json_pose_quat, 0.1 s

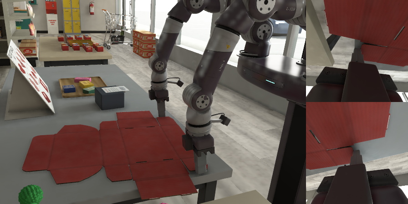R 445 -208 17, -14 -1 -99, 0 -100 1, 0. L 445 214 20, -15 1 -99, -1 -100 -1, 0. Base. Camera 762 841 472, -24 -91 -34, -97 24 4
{"right": {"position": [0.445, -0.208, 0.017], "rotation": [0.005, 0.998, -0.001, -0.069], "gripper": 0.000}, "left": {"position": [0.445, 0.214, 0.020], "rotation": [0.004, -0.997, 0.003, 0.074], "gripper": 0.000}, "base": [0.000, 0.000, 0.000]}

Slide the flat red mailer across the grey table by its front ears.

{"right": {"position": [0.427, -0.208, 0.018], "rotation": [0.002, 0.997, -0.002, -0.071]}, "left": {"position": [0.427, 0.209, 0.020], "rotation": [-0.001, -0.997, 0.003, 0.077]}}
